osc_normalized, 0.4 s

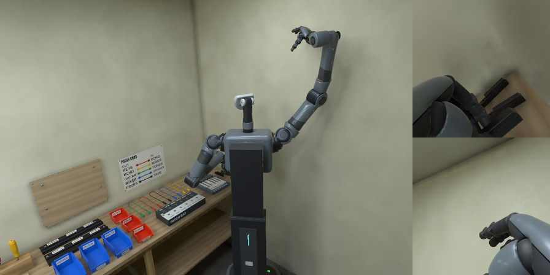R 188 -267 1941, 73 54 -42, 57 -14 81, 96, tips 17 -13 122, 29 106 123, 6 107 125, -18 107 121. L 422 222 973, 6 -2 -100, -89 44 -6, 5, tips 17 -35 123, 24 -57 124, 6 -55 125, -13 -40 62. Base. Camera -1454 -131 1916, 92 24 -32, 23 -97 -8

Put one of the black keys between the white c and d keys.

[0.000, 0.000, 0.000, 0.000, 0.000, 0.000, -1.00, 0.000, 0.000, 0.000, 0.000, 0.000, 0.000, 0.000, 0.000, 0.000, 0.000, 0.000, 0.000, -0.319, 0.497, 0.009, 0.005, 0.010, -0.122, 1.00, 0.000, 0.000, 0.000, 0.000, 0.000, 0.000, 0.000, 0.000, 0.000, 0.000, -0.006, -0.020, 0.000, 0.000, 0.000]
